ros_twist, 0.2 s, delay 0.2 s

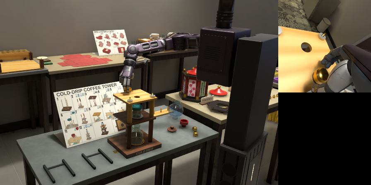R 493 79 303, -1 -1 -100, -43 90 0, 45, tips 12 10 105, 20 68 105, 5 67 106, -8 34 55, -18 33 50. Base. Camera -463 1128 777, 61 -72 -33, -76 -65 3

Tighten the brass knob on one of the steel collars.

twist: {linear: {x: 0.004, y: 0.000, z: -0.002}, angular: {x: 0.00, y: 0.00, z: 0.00}}
gripper: {position: 0.028}
thumb: {thumb_x: 0.000, thumb_y: 0.016, thumb_z: 0.000}
index: {index_x: 0.000, index_y: -0.021, index_z: 0.000}
middle: {middle_x: 0.000, middle_y: -0.022, middle_z: 0.000}
ring: {ring_x: 0.000, ring_y: 0.000, ring_z: 0.000}
little: {little_x: 0.000, little_y: 0.000, little_z: 0.000}
cmd_vel: {linear: {x: 0.000, y: 0.000}, angular: {z: 0.00}}
